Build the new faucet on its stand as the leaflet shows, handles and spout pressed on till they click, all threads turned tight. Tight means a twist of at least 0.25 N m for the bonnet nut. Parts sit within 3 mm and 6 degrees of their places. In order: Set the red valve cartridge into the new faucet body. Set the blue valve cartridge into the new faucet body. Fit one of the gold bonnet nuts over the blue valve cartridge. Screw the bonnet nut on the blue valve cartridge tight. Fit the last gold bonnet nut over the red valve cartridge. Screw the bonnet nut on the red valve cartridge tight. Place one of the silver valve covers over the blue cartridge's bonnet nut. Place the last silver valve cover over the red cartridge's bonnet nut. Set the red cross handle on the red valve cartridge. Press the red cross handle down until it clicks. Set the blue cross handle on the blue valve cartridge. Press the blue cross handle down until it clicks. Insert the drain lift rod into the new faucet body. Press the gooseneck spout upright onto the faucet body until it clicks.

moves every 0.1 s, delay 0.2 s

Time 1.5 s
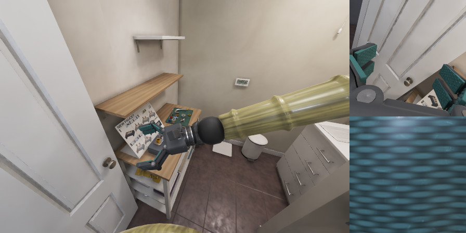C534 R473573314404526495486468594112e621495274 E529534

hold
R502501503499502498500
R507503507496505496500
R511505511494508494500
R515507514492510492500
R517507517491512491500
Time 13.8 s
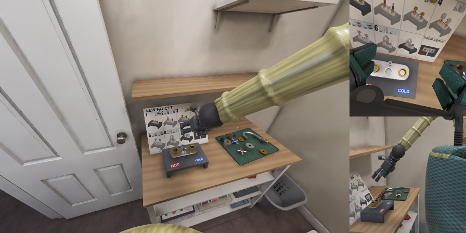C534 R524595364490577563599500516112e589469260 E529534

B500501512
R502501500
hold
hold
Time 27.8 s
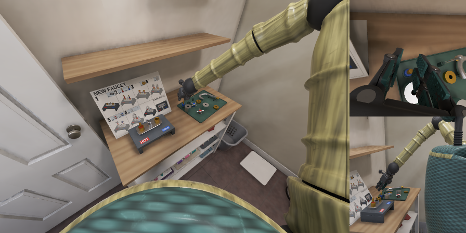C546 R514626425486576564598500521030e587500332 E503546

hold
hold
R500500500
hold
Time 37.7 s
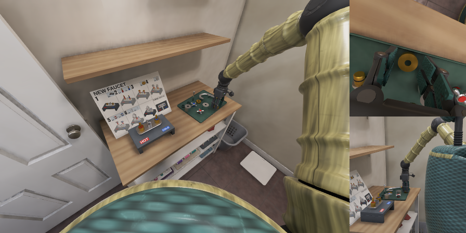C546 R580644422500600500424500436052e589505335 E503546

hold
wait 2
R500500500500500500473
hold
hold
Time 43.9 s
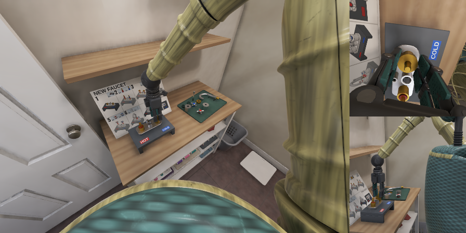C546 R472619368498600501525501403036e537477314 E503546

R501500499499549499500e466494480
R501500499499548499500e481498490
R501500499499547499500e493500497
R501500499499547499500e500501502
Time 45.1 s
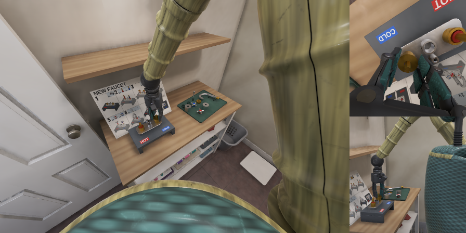C546 R473619368499600501406499534036e524474306 E503546

R501500499500547500500e501500501
R501500499500547500500e500500500
R501500499500547500500e501501501
R501500499500547500500e501501500
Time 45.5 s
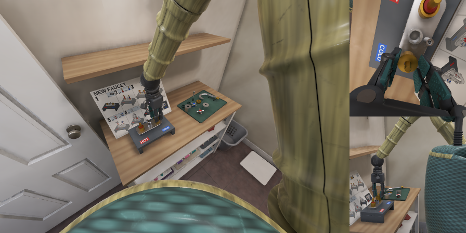C546 R473619368499600501451498587036e525474306 E503546

R501500499500547500500e501500500
R501500499500547500500e500500500
R501500499499547500500e499500500
R501500499500540500500e500500500
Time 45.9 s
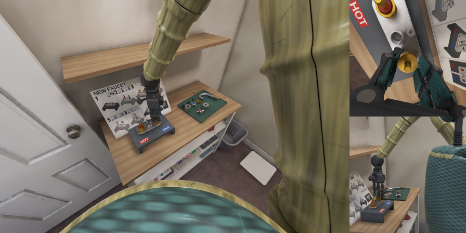C546 R472619368499600501510499599036e525474306 E503546

R501499499500522500500
hold
hold
R501500499499500500510
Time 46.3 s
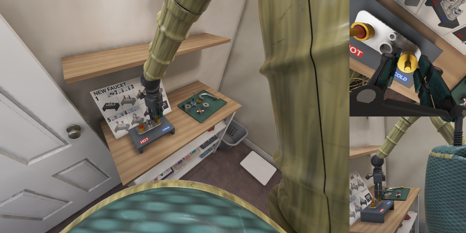C546 R473619368499600501560500580036e524474306 E503546

hold
R501500500500499500500
hold
R499499500500498500500
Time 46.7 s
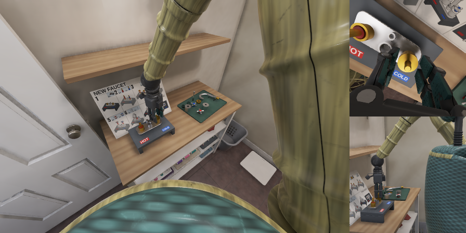C546 R473619368499600501561500579046e524474306 E503546

R499499499500481500500
R500500499500460500500e529506518
R501501500500448500500
R501500501500445500500e540513526
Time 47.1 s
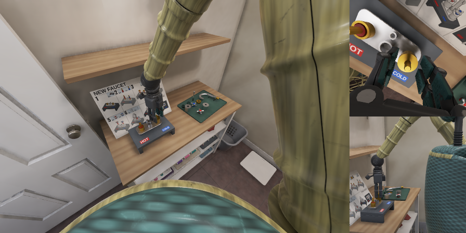C546 R473619368499600501544500590046e530475309 E503546

R499500500500445500500
R499500500500445500500e539519525
R500500500500445500500
R500500500500445500500e537523524
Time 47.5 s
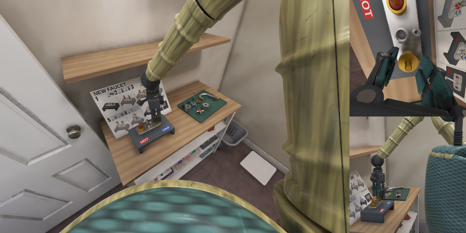C546 R473619368499600501465499594046e547481320 E503546

R500500500500445500500
R500501500500445500500e532526523
R499501500500445500500
R499500500500445500500e528528520
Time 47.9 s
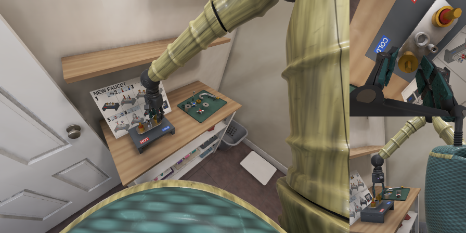C546 R473619368499600501407499537046e561491330 E503546

R500500500500445500500
R500500499500445500500e523528516
R499500499500445500500e521528515
R499500500500445500500e519527514
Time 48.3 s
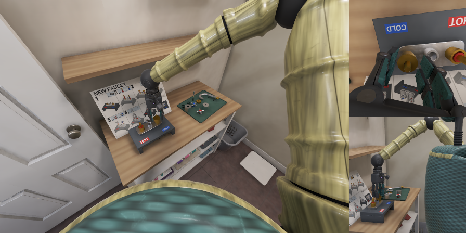C546 R473619368499600501410499457046e572503337 E503546

R500500500500445500500e516526513
R500501500500445500500
R500501499500445500500e512523510
R499500500500446500500e512525510
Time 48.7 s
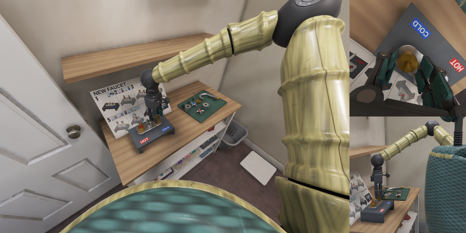C546 R473619368499600500470500405046e580514343 E503546

R499500500500447500500
R500500500501448500500e509520507
R500500499501448500500
R500500499500447500500e509519506
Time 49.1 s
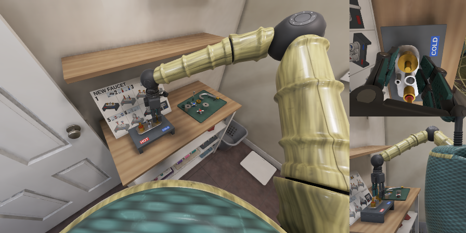C546 R473619368499600500548501412046e584523346 E503546

R499500500500447500500e507519506
R499501500500448500500e506519506
R500500500500447500500e505518505
R500500500500447500500e504518505
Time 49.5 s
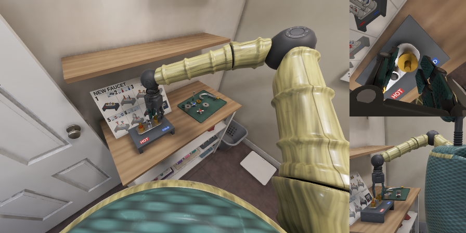C546 R473619368499600501596501472046e587531349 E503546

R500500500500448500500e504516504
R499500500500447500500e503515504
R499500499501447500500e502515504
R500500499501448500500
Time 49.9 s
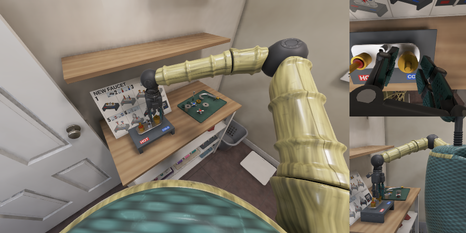C546 R473619368499600500588501548046e589538351 E503546

R500500500500453500500e501512503
R499500500500471500500
R500500500500490500500
hold
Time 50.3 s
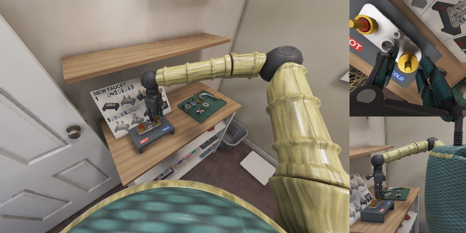C546 R472619368499600501535500594046e590543352 E503546

hold
R500500500500500500479
hold
hold
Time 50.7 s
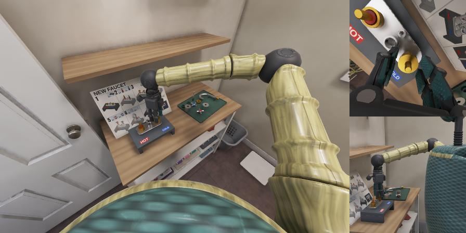C546 R473619368499600501532500595046e590543352 E503546

hold
R499500499500505500500
R499500499500524500500e498495499
R499500499500543500500
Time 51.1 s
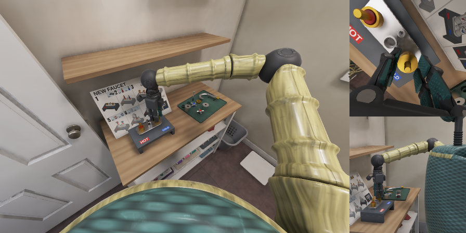C546 R473619368499600501533500595037e590542352 E503546

R499500499500552500500e496487497
R499500499500554500500
R499500499499554500500e496487497
R499500499499553500500
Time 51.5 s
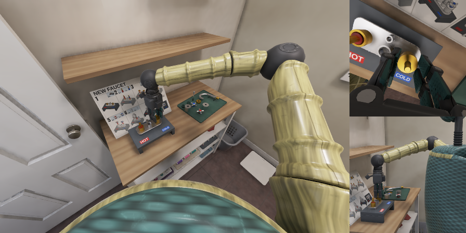C546 R473619368499600501582500558037e589537351 E503546

R499500499500553500500e497485496
R499500499500553500500
R499500499500553501500e495484495
R499500499500554500500e495484495
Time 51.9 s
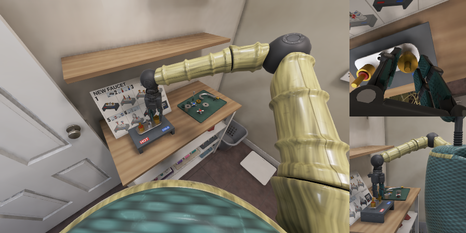C546 R473619368499600501598501482037e587530349 E503546

R499500499500554500500
R499500499500553501500e491482494
R499500499500553500500
R499500499500553500500e491480493
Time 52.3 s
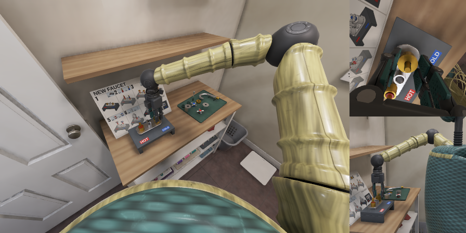C546 R473619368499600501556501417037e584522346 E503546

R499500499500554500500
R499500499500554500500e488479491
R499500500500555500500
R499500500500556500500e485476489
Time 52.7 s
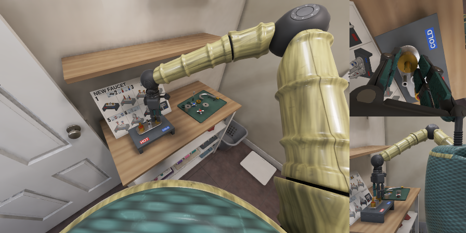C546 R473620368499600500479500402037e579513343 E503546

R499500500500556500500
R499500500500556500500e480474486
R499500499500557500500e478474485
R499500499500558500500e476473483
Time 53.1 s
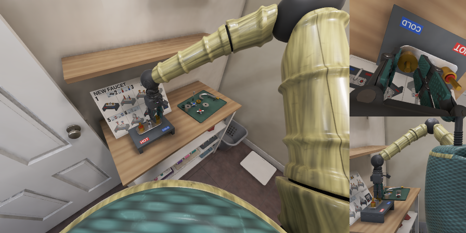C546 R472620368499600501414499449036e571502337 E503546

R499500499500559500500
R499500499500559500500e470473479
R499500500500558499500
R500500500500558500500e465475477
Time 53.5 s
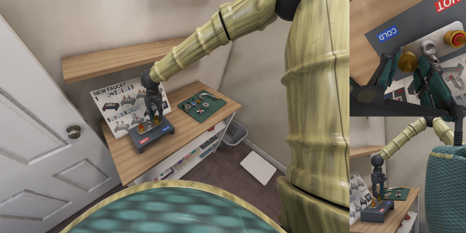C546 R472620368499600501406498533036e560490329 E503546

R500500499500559500500
R499500499500559499500e460479475
R499500499500558499500
R500500499500558499500e458484474
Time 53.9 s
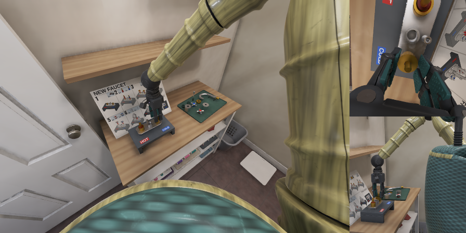C546 R472620368498600500455499589036e549482321 E503546

R500500499500559499500
R500499499500546499500
R500499499500522499500
hold
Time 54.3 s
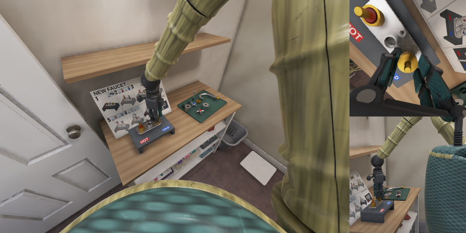C546 R472620368499600501548500588036e528474308 E503546

hold
R500499499500499500510
hold
hold
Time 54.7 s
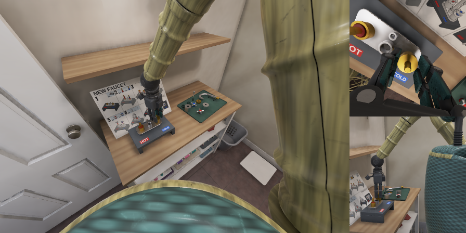C546 R472620368499600501557500582036e526474307 E503546

R500500500
R499500501500496500500e506502505
R500500500500477500500e519505513
R501500500500457500500
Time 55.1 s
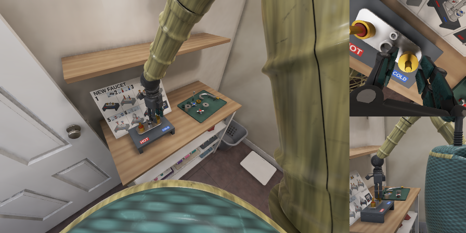C546 R472620368499600501556500583046e527474308 E503546

R501501500500447500500e538513525
R500500500500445500500
R499500500500444500500e540519526
R500500500500445500500
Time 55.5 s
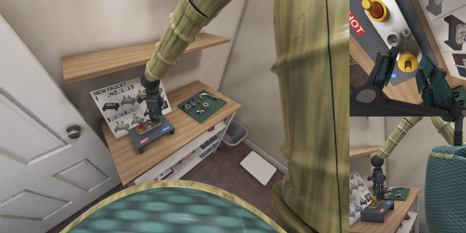C546 R472620368499600501496499600046e542479317 E503546

R500501500500445500500e536523524
R500500500500445500500
R500500500500445500500e533526523
R500500500500445500500
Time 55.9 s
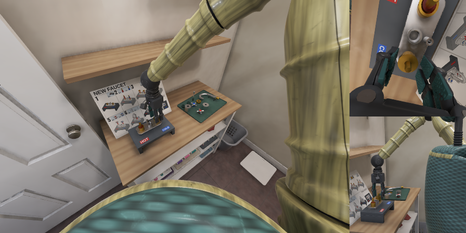C546 R472620368499600501424499565046e557488327 E503546

R500501500500445500500e527528520
R499501500500445500500e526530519
R499500500500445500500
R500500500500445500500e520527515
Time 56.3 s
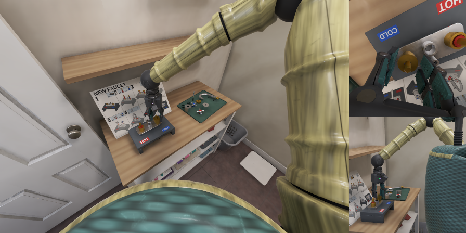C546 R472620368499600501401499488046e570500336 E503546

R500500499500445500500e519527514
R500501499500445500500e516527513
R500500500500445500500e514525511
R499500500501445500500e512524510
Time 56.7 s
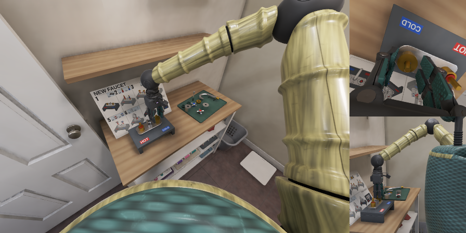C546 R473620368499600500441500419046e578511342 E503546

R499500500501446500500e511523509
R500500499500447500500
R500500500500447500500e510520507
R499500500500447500500e508522508
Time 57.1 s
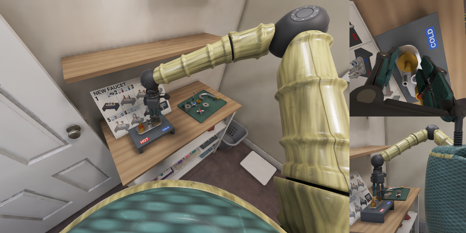C546 R472619368499600501519501402046e583521346 E503546

R500500500500447500500e507520507
R500500500500448500500e506518506
R500501499500448500500e505518505
R500500499501447500500e504518505
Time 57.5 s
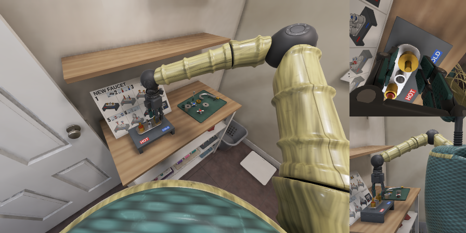C546 R473620368499600500583501444046e587530349 E503546

R500500500501447500500
R500500500500447500500e504515504
R499500499500447500500e504517504
R499500500500447500500e503516504
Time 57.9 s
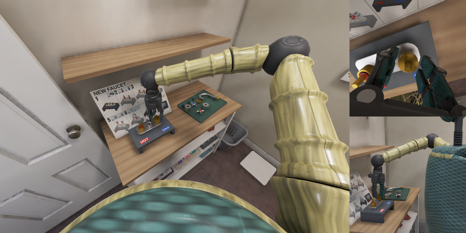C546 R473620368499600501598501519046e589536350 E503546

R500500500500447500500e503513503
R500500500500448499500e503512503
R500500500500456500500
R500500500500475500500
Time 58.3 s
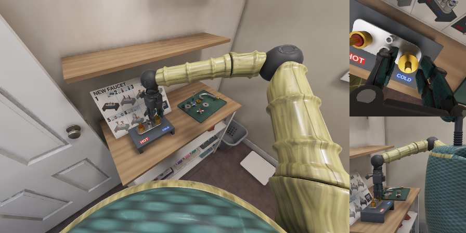C546 R473620368499600501556500583046e590542352 E503546

Re501504501
hold
hold
R499500500500500500479
